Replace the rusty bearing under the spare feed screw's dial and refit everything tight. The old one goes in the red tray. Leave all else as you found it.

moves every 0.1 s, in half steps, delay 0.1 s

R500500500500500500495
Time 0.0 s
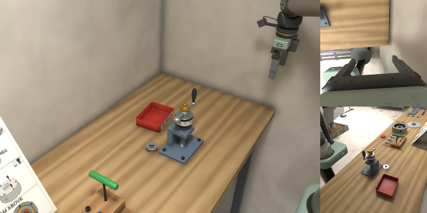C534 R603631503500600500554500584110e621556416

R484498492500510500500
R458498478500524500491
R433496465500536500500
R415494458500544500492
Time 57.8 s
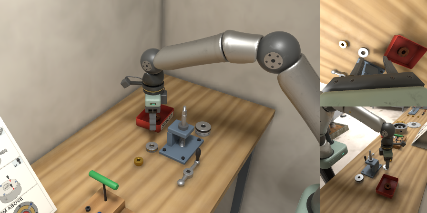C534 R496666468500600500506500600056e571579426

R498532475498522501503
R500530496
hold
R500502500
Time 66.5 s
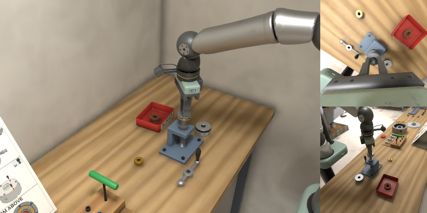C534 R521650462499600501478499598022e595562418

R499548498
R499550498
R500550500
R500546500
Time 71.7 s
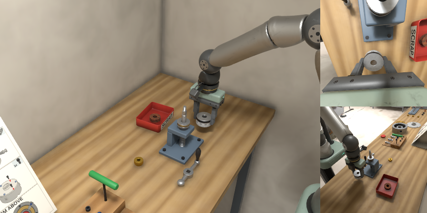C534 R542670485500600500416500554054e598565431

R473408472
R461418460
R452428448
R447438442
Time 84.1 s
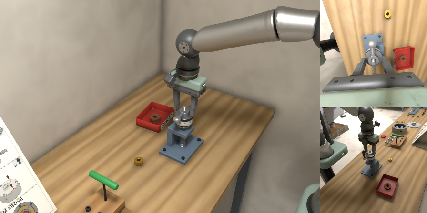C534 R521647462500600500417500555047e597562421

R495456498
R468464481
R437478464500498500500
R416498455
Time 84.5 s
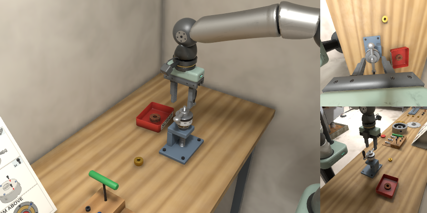C534 R517639460500600500417500555047e597562420

R410512451
R409526449500498500500
R414536451
R426554459
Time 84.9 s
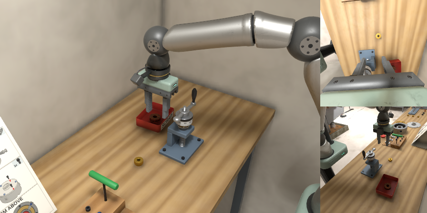C534 R497643449500600500416500554047e584568422

R440574466
R461590480
R480596489
R492580497
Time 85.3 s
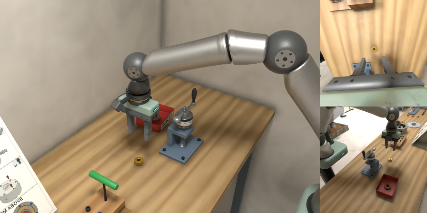C534 R486660442500600500416500554047e572577422

R497556499
R502530499
R500512500
R500502500
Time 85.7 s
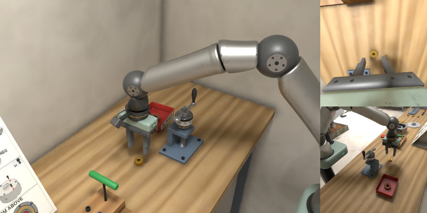C534 R486670442500600500416500554047e568580423

hold
hold
R500516500
R500536500
R500548500
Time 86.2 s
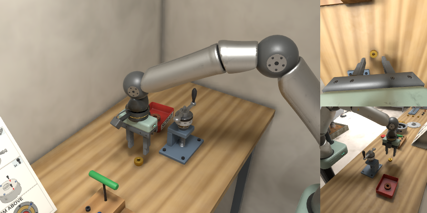C534 R486672442500600500416500554047e568580423

R500546500
R500540500
R500530500
R500518500
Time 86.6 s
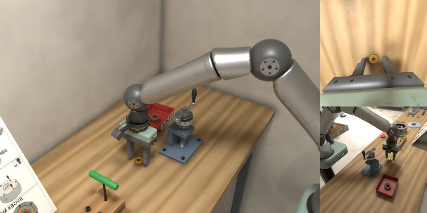C534 R486681442500600500416500554047e565583425

R500508500
R501502502
hold
R500500500500500500460
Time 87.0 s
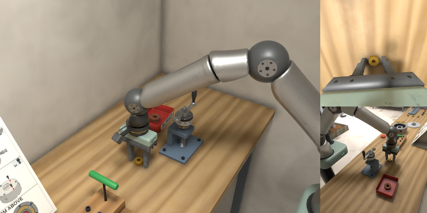C534 R486684442500600500416500554047e564584425

R499500498500500500460
R500500500500500500464
hold
hold
hold
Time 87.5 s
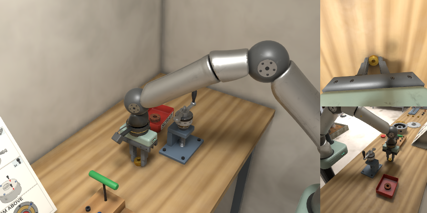C534 R486684442500600500416500554029e564584425

R500480500
R500456500500496500500
R500426500500478500500
R500408500500458500500
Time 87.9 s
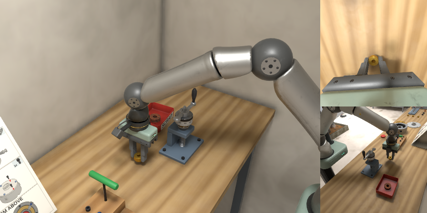C534 R486678442500600500414500551029e566583425

R503398503500450500500
R509398505500448500500
R522410512500448500500
R536422519500448500500
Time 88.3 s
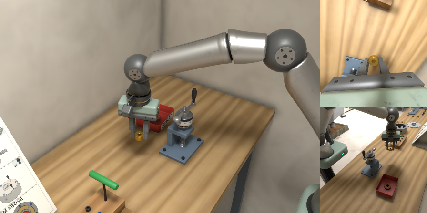C534 R487656443500600500401500515029e573577425

R551434528499448498500
R560446535499448498500
R574458543500448500500
R587466546500446500500
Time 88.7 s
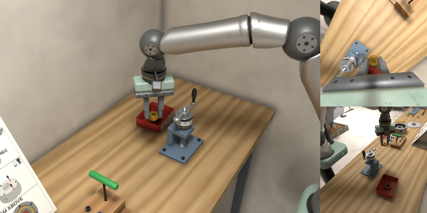C534 R499642450500600500403500476029e583570427

R591470551500446500500
R586476549500450500500
R565496536499464498500
R539516520501478497500
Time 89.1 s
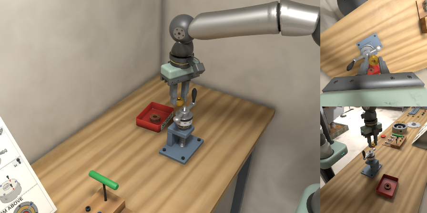C534 R518637461499600500419499442029e599563426

R517518510502488499500
R506504504500496500500
R500498500
hold
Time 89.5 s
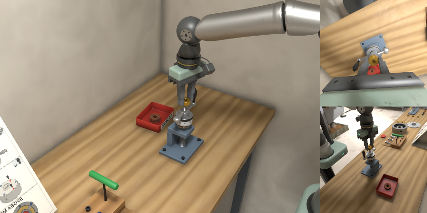C534 R521639462500600500424500435029e602562426

R500500500
R500506500
R498512501
R500518500
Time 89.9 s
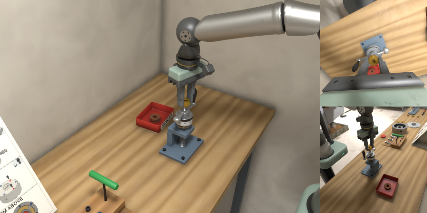C534 R521640462500600500424500436029e602562426

R500522500
R500516500
hold
hold
R500504500500526500500
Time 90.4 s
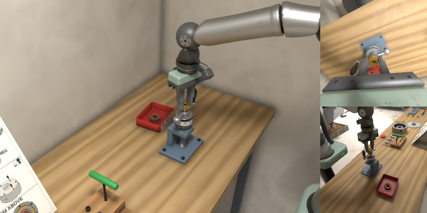C534 R521643462500600500424500436029e601562427

R500504500500556500500
R500504500500582500500
R500504500500602500500
R500504500500612500500
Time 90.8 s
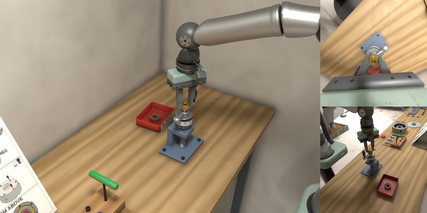C534 R521643463500600500405500468029e601562425

R500504500500614500500
R500504500500614500500
R500504500500614500500
R500504500500614500500
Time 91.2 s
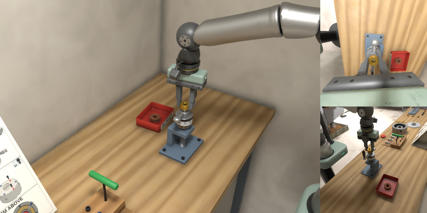C534 R521643463500600500413500549029e599562423

R499504498500614500500
R499504498500614500500
R499502498500614500500
R500502500500614500500
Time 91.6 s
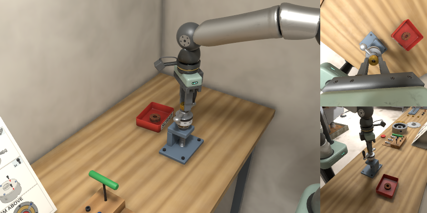C534 R522643462500600500480500598029e598562420

R500502500500614500500
R498502501500612500500
R498502501500612500500
R498502501500612500500
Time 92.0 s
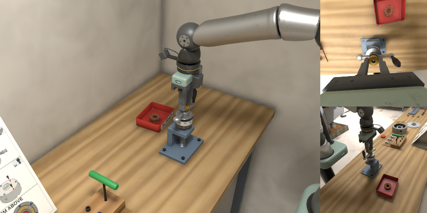C534 R522643462500600500561500579029e597562418

R498502501500612500500
R498502501500614500500
R498502501500614500500
R498502501500612500500
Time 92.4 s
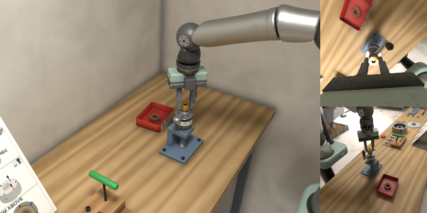C534 R521643462500600500600500506029e596562416

R498502501500612500500
R498502501500612500500
R498502501500612500500
R501502502500612500500
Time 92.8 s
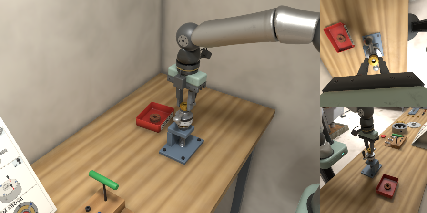C534 R521643462500600500570500429029e594562414

R501502502500610500500
R500502500500592500500
R500502500500568500500
R500502500500536500500
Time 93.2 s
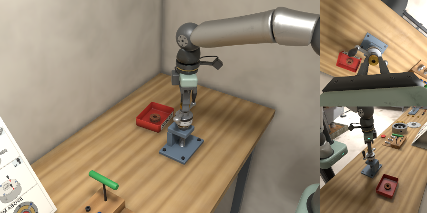C534 R521643462500600500499500400029e593562412

R500502500500512500500
hold
hold
R500500500500498500511
